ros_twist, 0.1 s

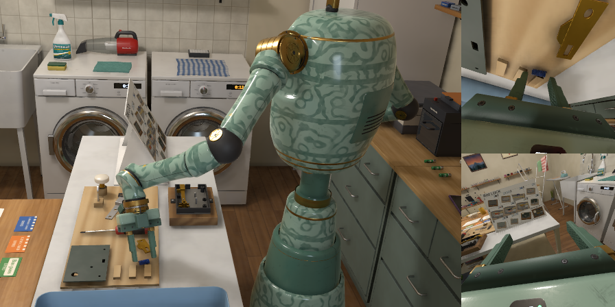R 332 -237 196, 80 58 -14, 58 -81 -1, 110. L 120 649 36, -46 20 -86, -40 -92 0, 41. Base. Camera -822 1443 910, 58 -70 -41, -75 -66 6

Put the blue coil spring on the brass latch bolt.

right_twist: {linear: {x: 0.000, y: 0.000, z: 0.000}, angular: {x: 0.00, y: 0.00, z: 0.00}}
right_gripper: {position: 0.110}
left_twist: {linear: {x: 0.006, y: 0.002, z: -0.012}, angular: {x: 0.00, y: 0.00, z: 0.00}}
left_gripper: {position: 0.041}
cmd_vel: {linear: {x: 0.000, y: 0.000}, angular: {z: 0.00}}
